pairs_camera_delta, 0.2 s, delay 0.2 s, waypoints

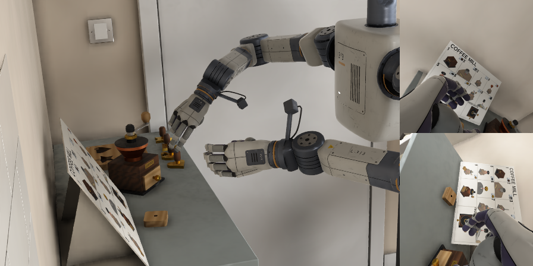R -57 26 1828, -47 77 43, -30 32 -90, 60, tips 15 9 124, 24 84 125, 6 84 125, -10 40 66, -22 39 59. L 52 31 1477, -44 -8 89, 89 -20 42, 50, tips 15 -14 125, 21 -79 126, 4 -79 125, -13 -80 122, -28 -81 109. Camera 747, -6 -95 -31

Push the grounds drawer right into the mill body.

done
